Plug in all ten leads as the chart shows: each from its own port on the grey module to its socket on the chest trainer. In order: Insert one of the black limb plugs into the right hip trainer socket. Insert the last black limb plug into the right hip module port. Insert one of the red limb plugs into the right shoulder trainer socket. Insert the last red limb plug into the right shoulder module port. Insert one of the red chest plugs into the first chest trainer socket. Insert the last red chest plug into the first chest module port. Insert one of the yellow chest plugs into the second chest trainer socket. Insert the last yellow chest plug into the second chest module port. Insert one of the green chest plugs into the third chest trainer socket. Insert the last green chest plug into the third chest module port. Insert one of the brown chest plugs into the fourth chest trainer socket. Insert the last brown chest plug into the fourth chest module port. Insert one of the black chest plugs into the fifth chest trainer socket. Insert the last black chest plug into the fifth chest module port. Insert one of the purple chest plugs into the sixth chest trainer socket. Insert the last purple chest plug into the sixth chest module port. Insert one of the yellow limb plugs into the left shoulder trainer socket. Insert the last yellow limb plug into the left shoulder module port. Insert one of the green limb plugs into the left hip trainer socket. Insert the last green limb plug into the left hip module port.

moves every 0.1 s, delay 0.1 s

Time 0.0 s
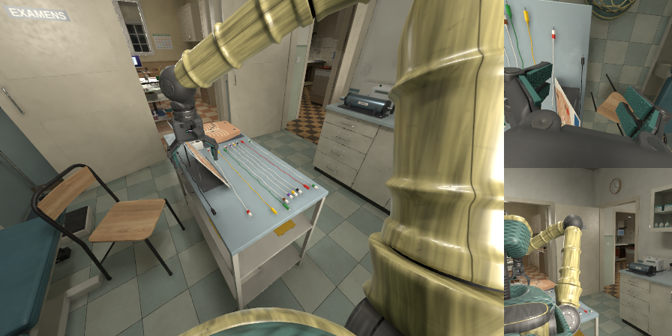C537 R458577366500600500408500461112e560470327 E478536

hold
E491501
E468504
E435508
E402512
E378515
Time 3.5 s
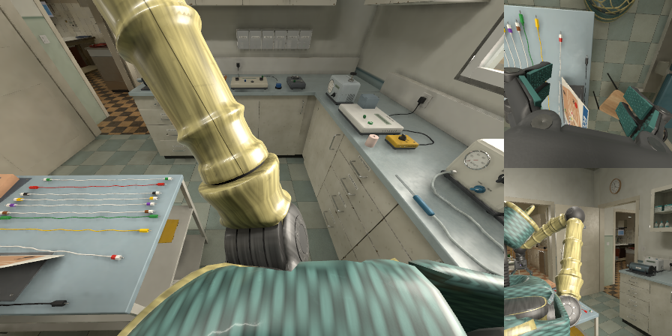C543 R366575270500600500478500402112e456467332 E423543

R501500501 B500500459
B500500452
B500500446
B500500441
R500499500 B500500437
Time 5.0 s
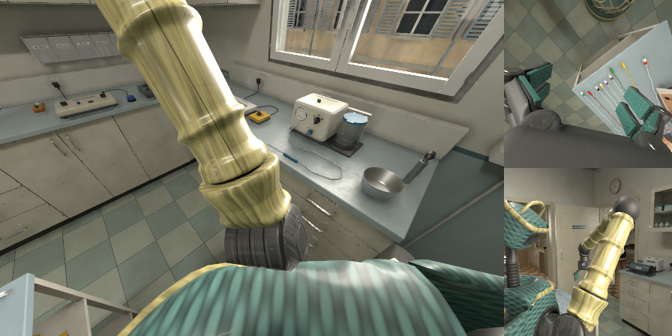C543 R366575271500600500478500402112e460467334 E423543

B500500419
B500500421
B500500423
B500500427
B500500431
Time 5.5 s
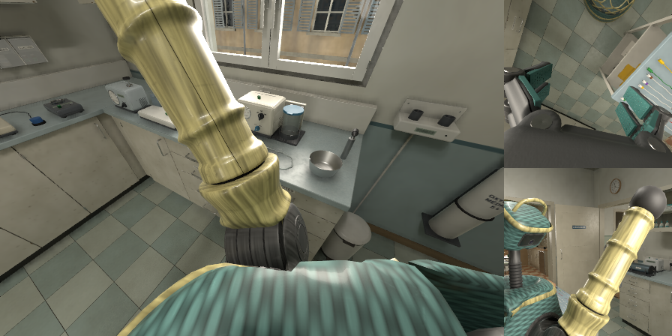C543 R366575271500600500478500402112e457467332 E423543

B500500435
B500500440
B500500445
B500500450
B500500457
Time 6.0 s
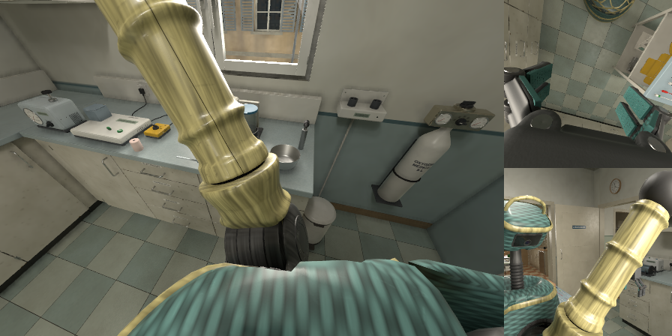C543 R366575271500600500478500402112e457467332 E423543

B500500463
R499500498 B500500469
B500500476
B500500484
R500500498 B500500491
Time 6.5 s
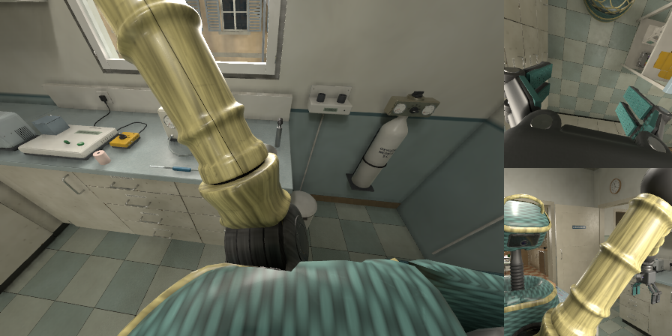C543 R366575270500600500478500402112e456467332 E423543

hold
hold
hold
hold
E504500
E522501
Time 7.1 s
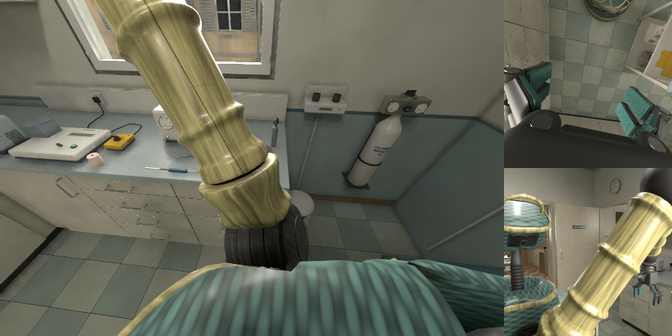C543 R366575270500600500478500402112e456467331 E423543

E550503
E584505
E613507
E635508
E646508
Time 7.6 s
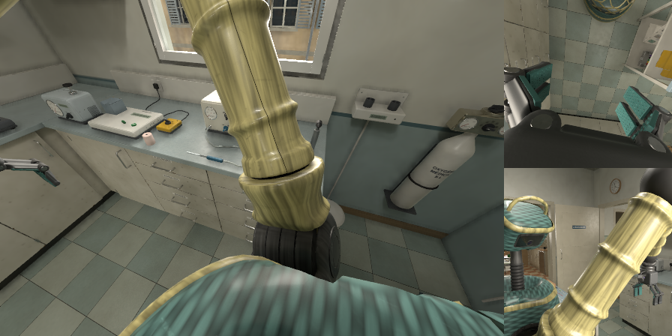C544 R384575310500600500450500413112e489467342 E440544

E646508
E634507
E611506
E579505
E545503
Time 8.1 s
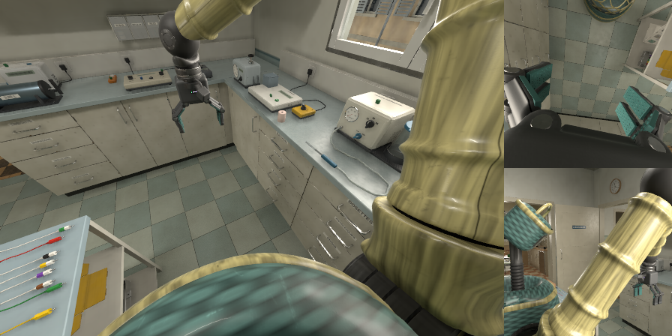C547 R464574370500600500406500465112e564466327 E480546

hold
hold
hold
hold
hold
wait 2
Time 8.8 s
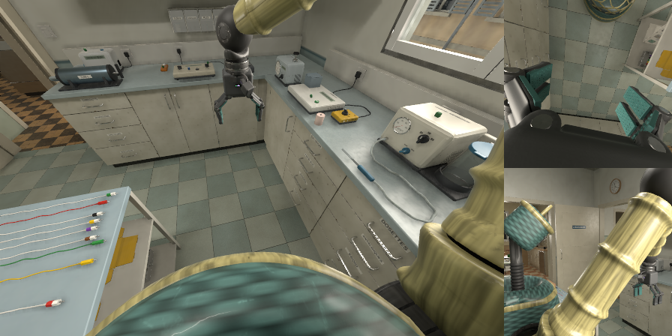C547 R494573376500600500401500486112e584466313 E492547

B504500499
B511500499
B517500500
B523500500
B530500500
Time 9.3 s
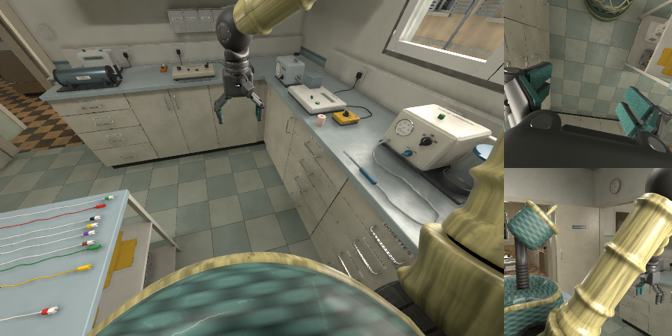C547 R494574376500600500401500486112e584466311 E492547

B536500500
B541500499
B547500499
B552500500
B556500500
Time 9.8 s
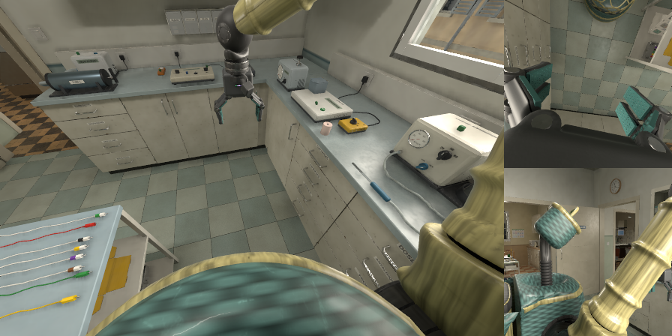C547 R494573376500600500401500486112e583466313 E492547

B560500499
B564500499
B567500499
B568500499
B570500500
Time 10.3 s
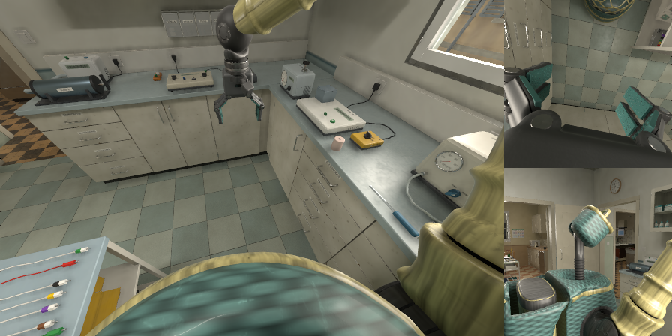C547 R494573376500600500401500486112e584466309 E492547

B571500500
B571500499
B571500499
B571500499
B569500499
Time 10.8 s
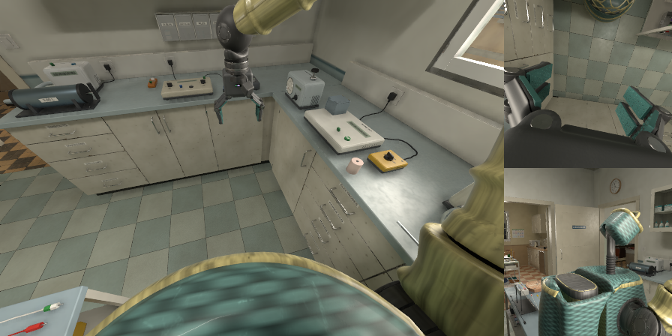C547 R494574376500600500401500486112e584466313 E492547

B566500499
B563500500
B560500500
B557500499
B552500499
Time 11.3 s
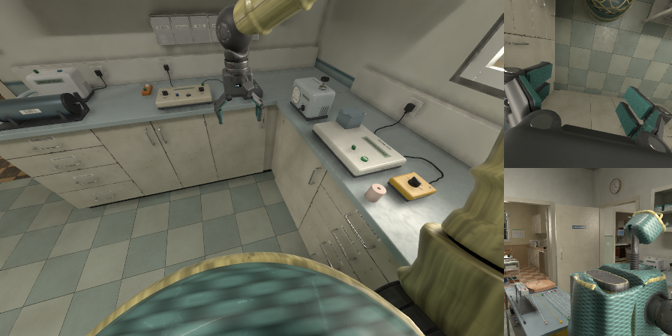C547 R494573376500600500401500486112e584466309 E492547

B547500500
B542500500
B536500500
B530500500
B524500500
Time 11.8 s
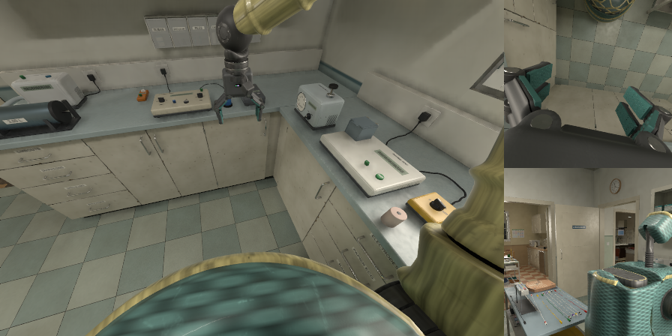C547 R494574376500600500401500486112e584466311 E492547

B517500499
B511500500
hold
B503500503
B507500509
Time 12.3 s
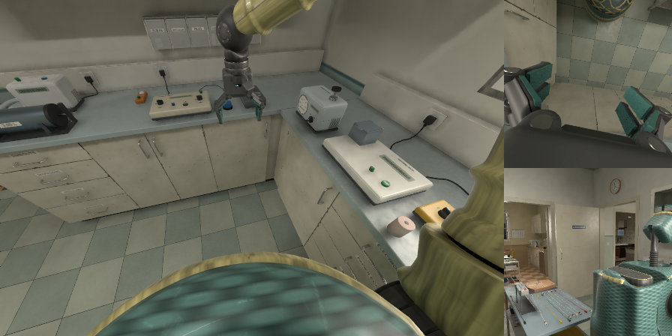C547 R494574376500600500401500486112e584466312 E492547

B512500515
B517500522
R498501501 B523501528
B528501534
B533501538
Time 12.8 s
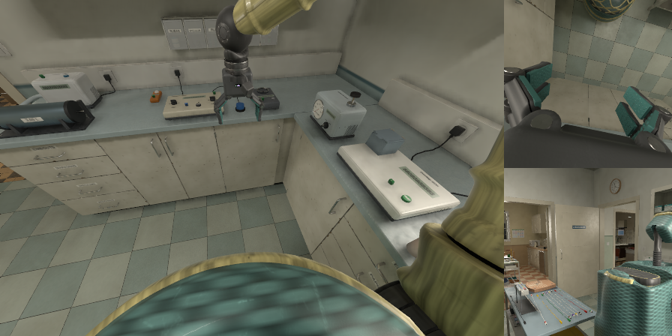C547 R494573376500600500401500486112e585466311 E492547

B538501544
B543502551
B547502557
R497500500 B551503560
R498500500 B554503564
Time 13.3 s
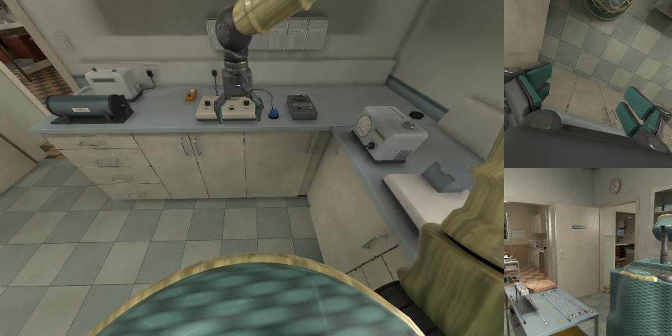C547 R494573376500600500401500486112e583466313 E492547

B558504567
B561504571
B563504574
B565505577
B567505580
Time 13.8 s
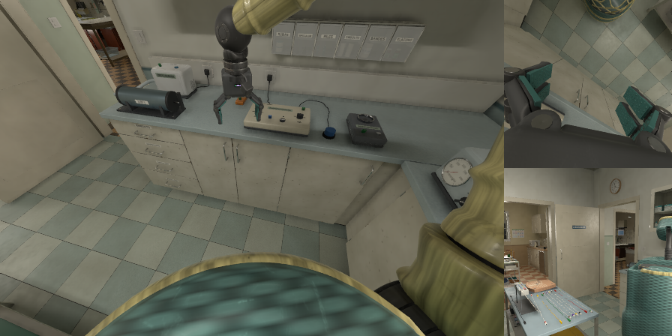C547 R493574376500600500401500486112e586466307 E492547

B569505580
B571506582
B571506583
B571506582
B571506582
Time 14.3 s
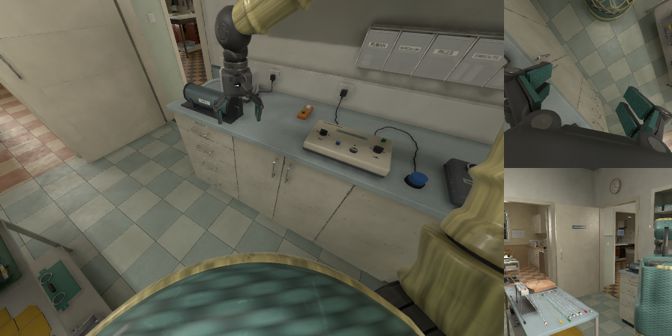C547 R493574376500600500401500486112e586466306 E492547

B570506581
B569506580
B567506578
B566505576
B564505573
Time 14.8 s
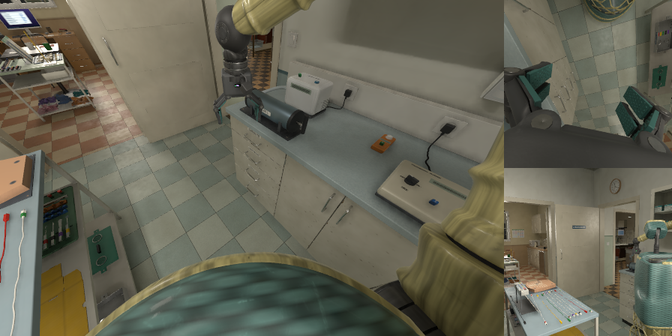C547 R493574376500600500401500486112e586466307 E492547

B561505572
B558505568
B555504562
B551504557
B547503553
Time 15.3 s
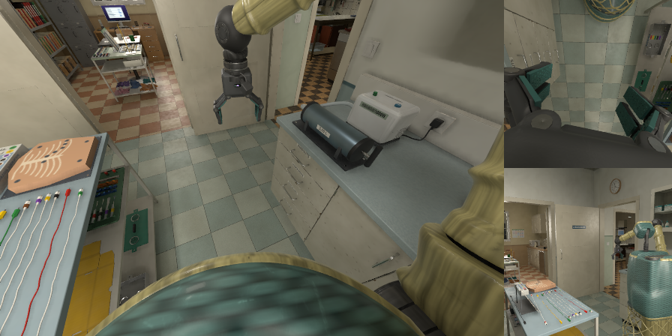C547 R494574376500600500401500486112e586466308 E492547

B543503546
B539502542
R500499499 B534502536
B529502531
B524501524
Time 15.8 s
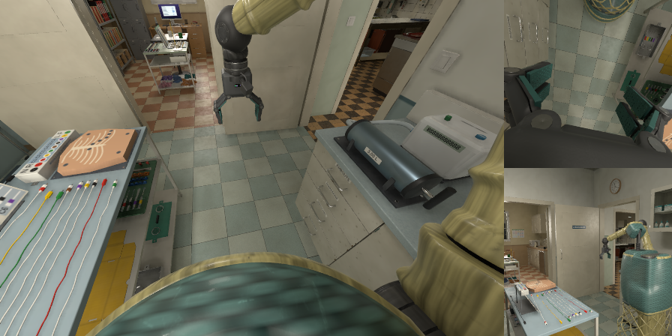C547 R494574376500600500401500486112e585466310 E492547

B519501516
R502499498 B514501512
B508501507
B503501503
B504501502
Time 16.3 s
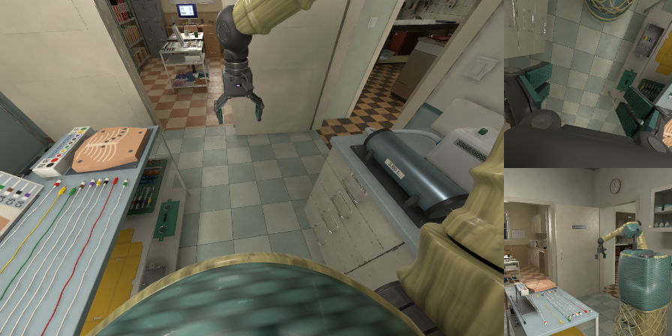C547 R494574376500600500401500486112e583466312 E492547

B510501502
B517501500
B523500497
B530500494
B537500493
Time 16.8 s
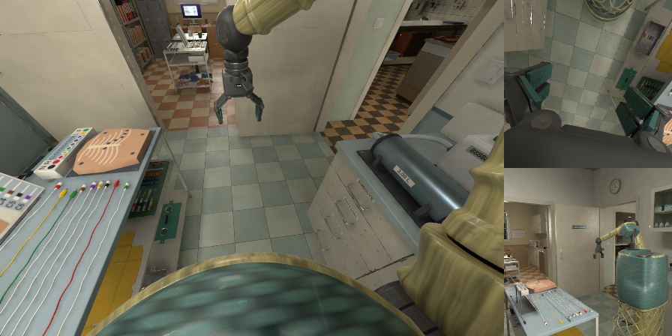C547 R494574376500600500401500486112e584466311 E492547

B543500492
B549499492
R500501501 B554499492
B558499494
B562499495
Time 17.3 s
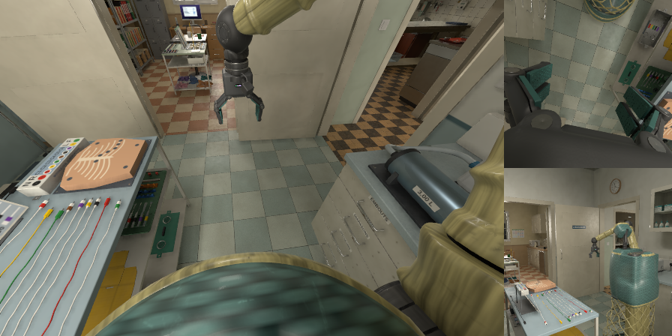C547 R494573376500600500401500486112e583466313 E492547

B566498496
B568498497
B569498499
B570498500
B570499502
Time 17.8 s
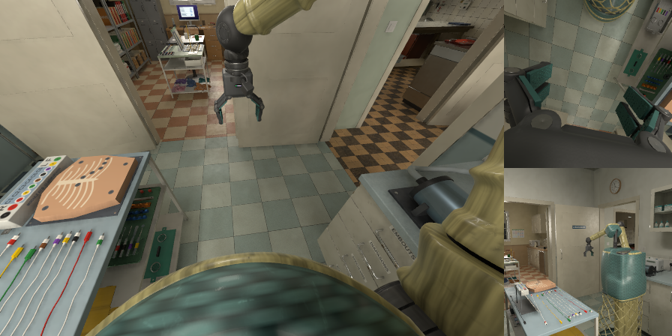C547 R494574376500600500401500486112e583466313 E492547

B570499503
B569499502
B566499502
B563499503
B560499503
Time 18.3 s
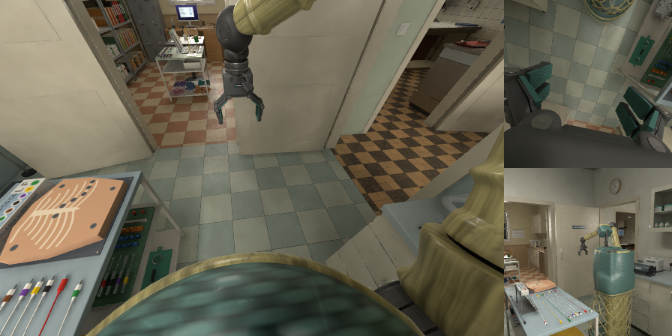C547 R494574376500600500401500486112e584466309 E492547

B556499503
B550499503
B545499503
B540500503
B533500503
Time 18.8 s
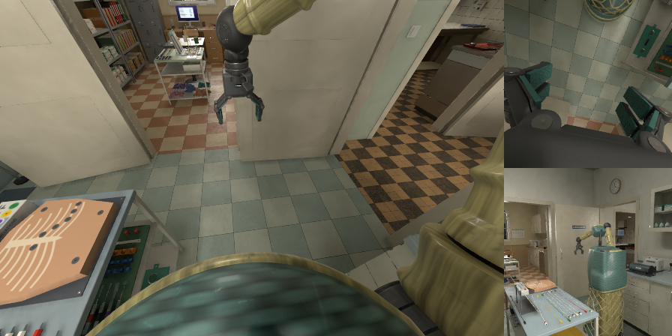C547 R494574376500600500401500486112e584466310 E492547

B526499501
B520499500
B513499501
hold
B501499503
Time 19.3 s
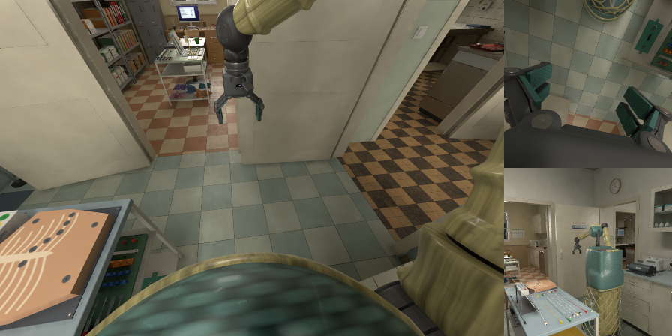C547 R494574376500600500401500486112e583466312 E492547

B500499507
B499499513
B499500520
B500500526
R498499499 B500500533
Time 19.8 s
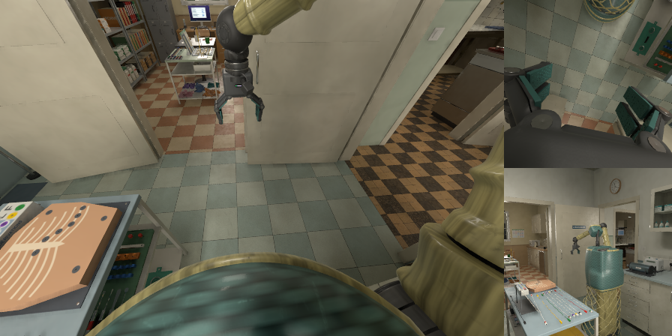C547 R494574376500600500401500486112e584466312 E492547

B500500540
B500500546
B500500551
R499500500 B500500556
B500500561
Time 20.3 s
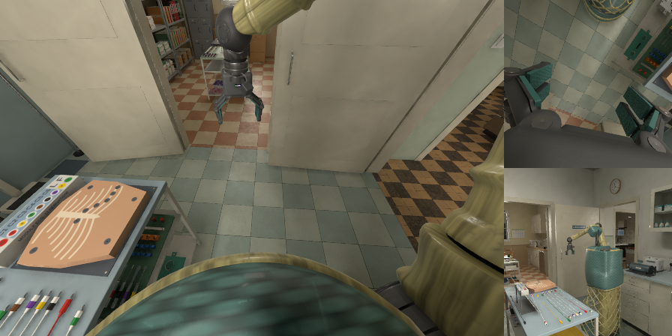C547 R494573376500600500401500486112e585466311 E492547

B500500566
B500500570
B500500573
B501500576
B501499579
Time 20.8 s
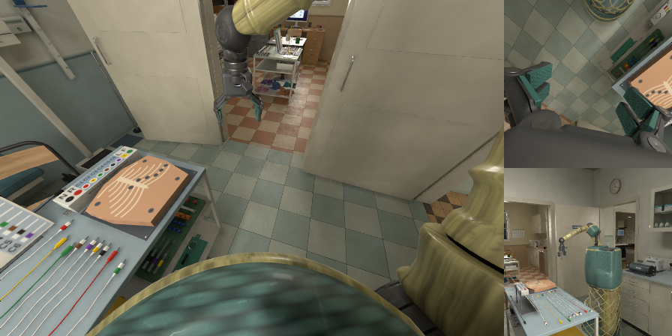C547 R494574376500600500401500486112e586466310 E492547

R499500500 B500499581
B500499582
R499499499 B501499584
B501499585
B500499584
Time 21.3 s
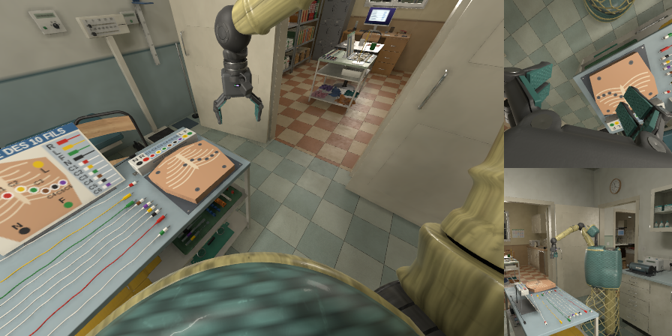C547 R493573376500600500401500486112e586466310 E492547

B500499583
B501499583
B501499582
B501499580
B501499576
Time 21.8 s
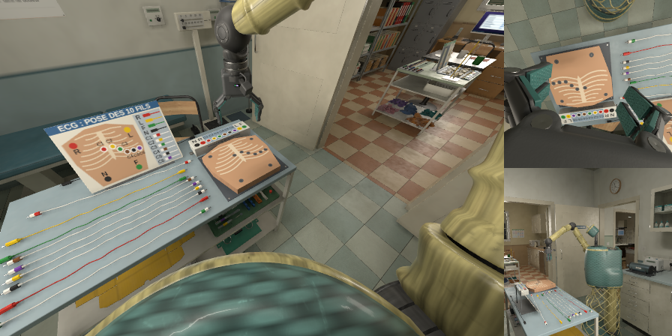C547 R493574376500600500401500486112e586466310 E492547

B500499573
B500499570
B501499566
B501499562
B501499558
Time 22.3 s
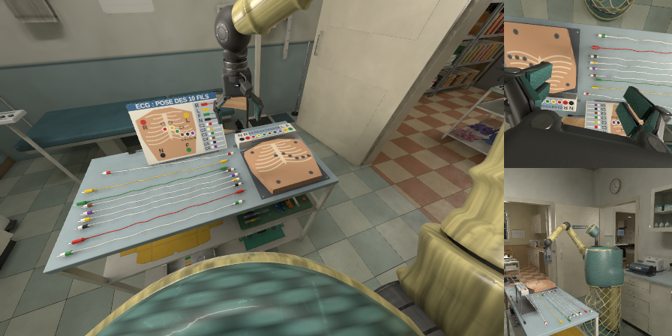C547 R493574376500600500401500486112e585466311 E492547

B501499553
R501499499 B501499547
B501499541
R501500500 B501499536
B501499530
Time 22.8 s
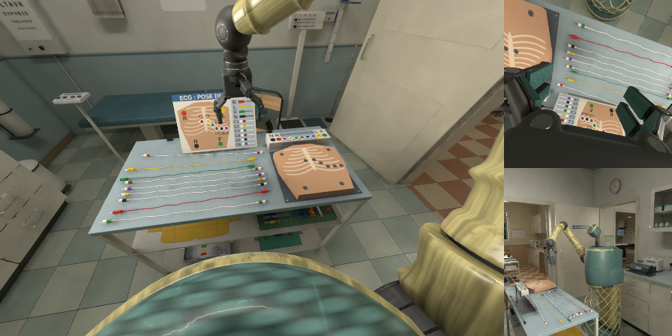C547 R494573376500600500401500486112e584466311 E492547

B500499523
B500499516
R502499499 B501499509
hold
hold
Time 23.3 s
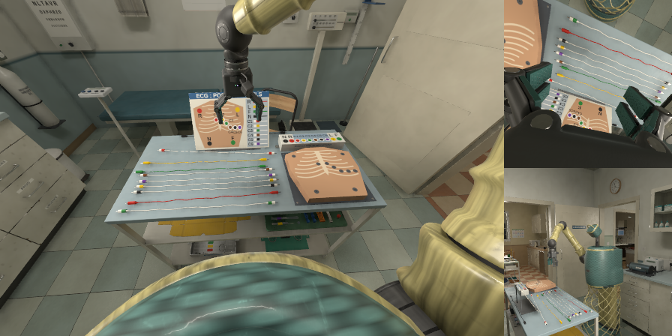C547 R494573376500600500401500486112e583466312 E492547

hold
R500500501500500500460 B500500500
R505503508500499500460
R512506516500498500460
R520510527500495500460
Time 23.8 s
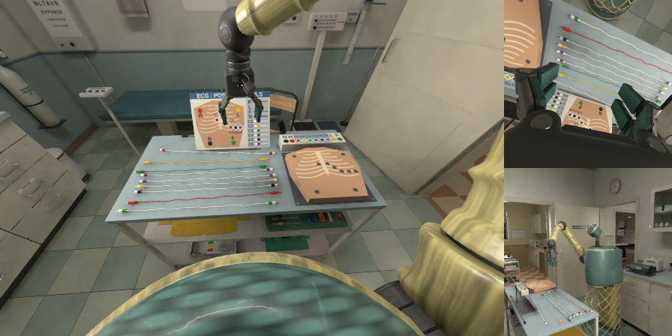C547 R496574378500600500401500485086e584466313 E492547

R526512536500490500460
R532515542500483500462e525527527
R535516546500476500500e529533530
R537517548500472499500e527536529
R536517549500470499500e523536527
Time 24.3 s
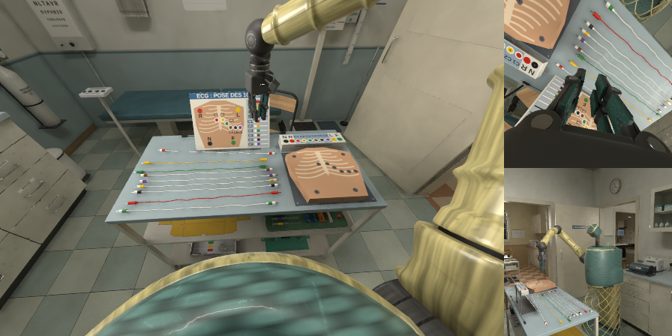C547 R511582400500600499411499455021e595479325 E492547

R535516549500469499500e520536526
R535516549500469499500e517535524
R535517549500470499500e513535523
R534516549500470499500e509534522
R533516549500469499500e505533521
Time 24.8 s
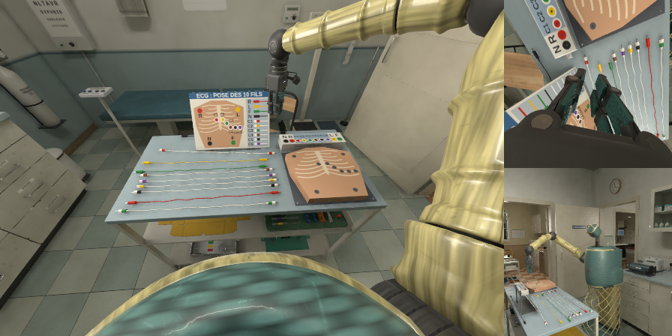C547 R530590427502600498450499414021e605499339 E492547

R533516550501469499500e502533521
R532516550501469499500e499533521
R532517550501471498500e495532521
R531521548501476498500e491533521
R529526546501482499500e488534521
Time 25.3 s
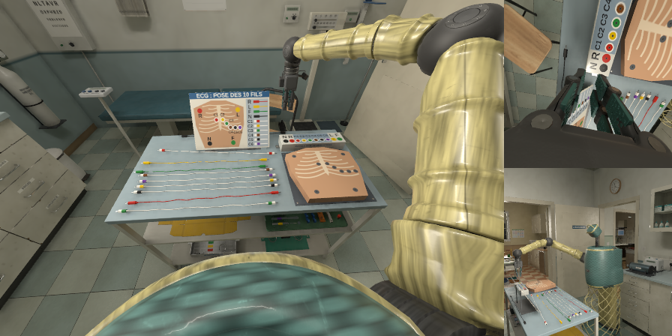C547 R548600455504600499503499400021e605517351 E492547

R526535541501490499500e487536520
R523543535502496499500e486535520
R517551527e489536516
R511555518e491534514
R505554510501500499500e494532510
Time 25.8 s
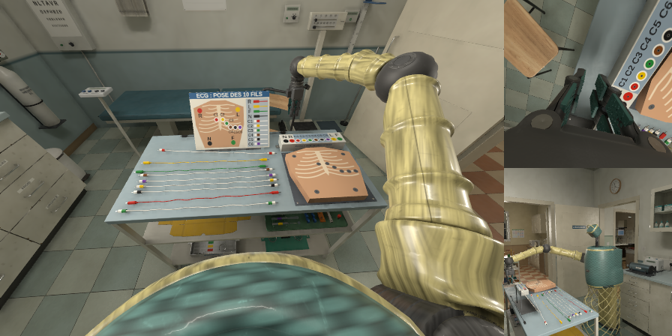C547 R561622474505600500517499401021e599537362 E492547

R501547505
R499536501
R499523500
R498510499
hold
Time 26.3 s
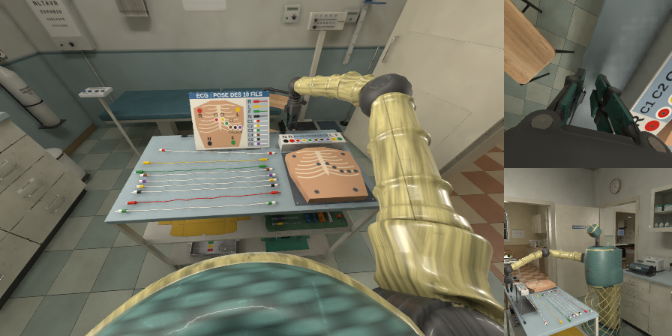C547 R562643476506600500517499401021e596550366 E492547

R499499500
hold
hold
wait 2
R498499499
hold
